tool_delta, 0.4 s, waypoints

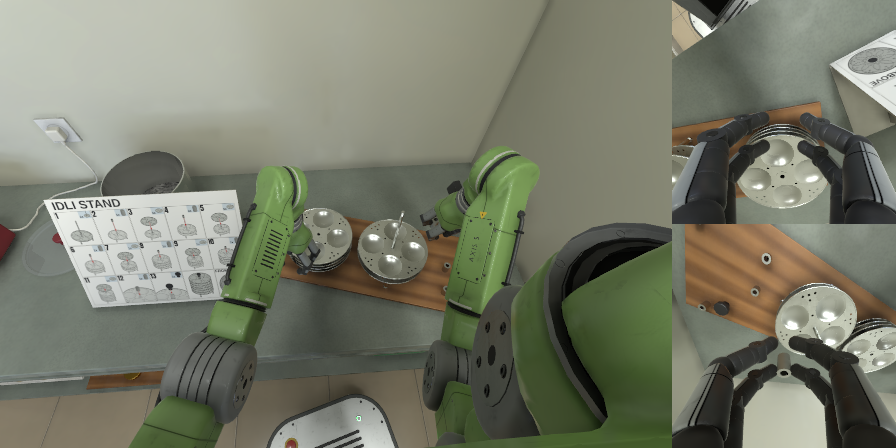R 234 594 403, -8 96 29, -96 1 -27, 11, tips 18 -13 147, 18 13 146, -18 14 147, -18 -15 147. L -101 676 363, -2 100 -3, -91 0 42, 33, tips 18 25 146, 18 -24 147, -18 -24 146, -18 25 147. Base. Camera 806, 0 82 57, 100 0 0

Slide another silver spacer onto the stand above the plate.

R455558449491500473500t500500500i500500500m500497499r500505499 L500500500500500500501t500500500i500499500m500501500r500500500 B500500500
